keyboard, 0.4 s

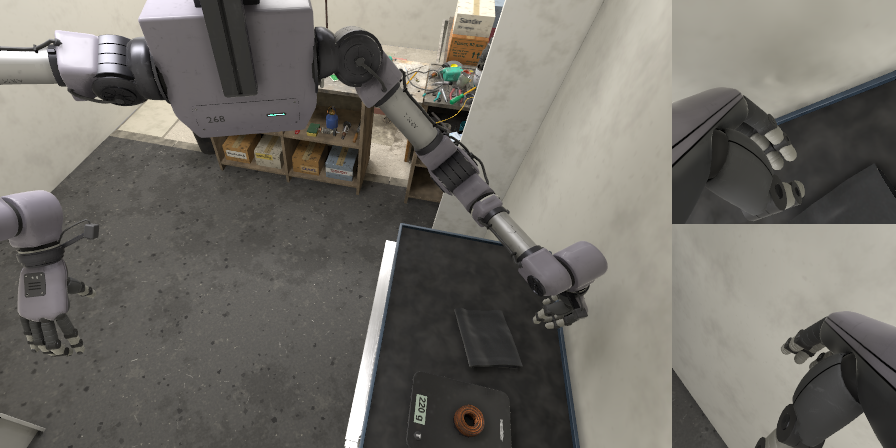R -489 669 311, 0 100 0, 14 0 -99, 96, tips 15 -12 123, 26 105 124, 5 106 125, -16 106 122, -40 102 103. L 491 820 379, -38 93 -1, -93 -38 -2, 21, tips 15 -29 124, 22 -65 126, 5 -65 126, -12 -65 122, -32 -66 110. Base. Camera 928, 0 77 64, 100 0 0

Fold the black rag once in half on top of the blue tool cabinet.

L> a3 r12 s1 l2 x1 thumb 0 -1 0
